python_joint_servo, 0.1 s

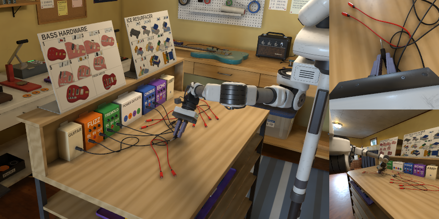R joints -69 103 103 121 112 99 -135, 662 213 893, 7 61 -79, 99 -12 0, 12. Torso joints 620. Base. Camera 67 1454 1600, 44 -81 -39, -87 -49 3
arm.servo_j([-1.208, 1.804, 1.794, 2.117, 1.951, 1.730, -2.359])
arm.gripper.move(0.012)
torso.move(0.620)
base.move(0.000, 0.000, 0.000)

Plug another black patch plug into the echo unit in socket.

arm.servo_j([-1.169, 1.849, 1.724, 2.135, 1.919, 1.722, -2.269])
arm.gripper.move(0.000)
